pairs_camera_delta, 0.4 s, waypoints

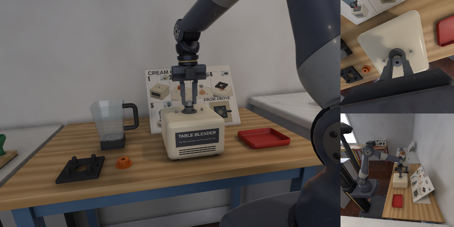R 65 -44 671, 6 96 29, 100 -7 5, 26. Camera 335, -5 -95 -29

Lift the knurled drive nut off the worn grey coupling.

position x=+0 y=-1 z=+0 rotation rx=-3.0 ry=-49.3 rz=-15.1 grip=-26
